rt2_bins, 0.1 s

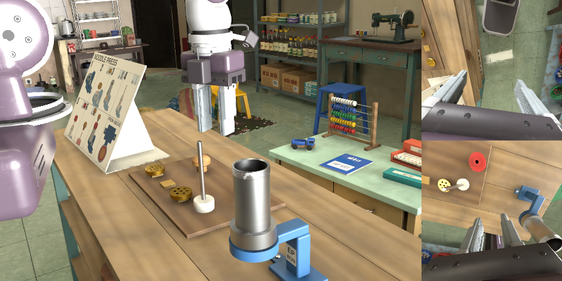R 132 -471 1068, -1 1 -100, -76 -65 1, 36. L 348 -39 1193, 0 0 -100, 0 100 0, 94. Base. Camera -552 -321 1287, 92 -19 -33, -22 -97 -6

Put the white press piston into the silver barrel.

0 145 129 122 128 127 142 157 128 128 128 128 128 128 0 128 128 128
